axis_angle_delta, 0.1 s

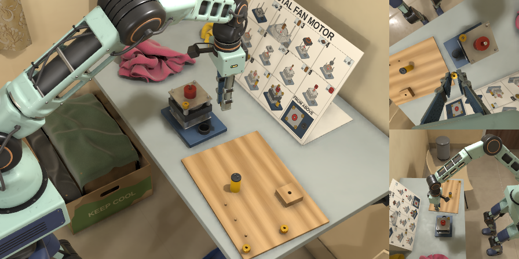R 602 2 138, 0 0 -100, 29 96 0, 18. Base. Camera -60 -761 1092, 41 55 -73, 80 -59 0

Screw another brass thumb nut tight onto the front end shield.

position: 0.2 5.3 1.2; rotation: 0.01 -0.01 1.00 24.2; gripper: 0.0
base: 0.0 0.0 0.0
